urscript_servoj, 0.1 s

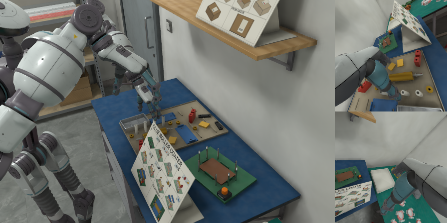R joints 105 38 -59 109 70 -106 61, 635 -106 646, 0 1 -100, 100 0 0, 119, tips 21 -14 152, 30 130 154, 6 130 155. L joints 53 105 -83 133 47 -21 33, 366 444 161, 1 0 -100, -93 37 -1, 114, tips 21 9 153, 30 -125 155, 5 -125 155. Torso joints 560. Base. Camera 1058 -808 1118, -34 76 -56, 92 38 -6
servoj([1.8372, 0.6710, -1.0382, 1.8960, 1.2302, -1.8559, 1.0682]) # right
rq_move(0) # right
set_thumb([0.021, -0.014, 0.152]) # right
set_index([0.030, 0.130, 0.154]) # right
set_middle([0.006, 0.130, 0.155]) # right
servoj([0.9325, 1.8348, -1.4482, 2.3260, 0.8149, -0.3601, 0.5684]) # left
rq_move(11) # left
set_thumb([0.021, 0.009, 0.153]) # left
set_index([0.030, -0.125, 0.155]) # left
set_middle([0.005, -0.125, 0.155]) # left
set_torso([0.560])
set_base([0.000, 0.000, 0.0000])

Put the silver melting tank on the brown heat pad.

servoj([1.8377, 0.6706, -1.0388, 1.8958, 1.2291, -1.8562, 1.0678]) # right
servoj([0.8085, 1.8921, -1.4007, 2.3115, 0.9978, -0.2324, 0.3084]) # left
set_thumb([0.021, 0.009, 0.154]) # left
set_index([0.030, -0.126, 0.155]) # left
set_base([0.000, 0.000, 0.0001])
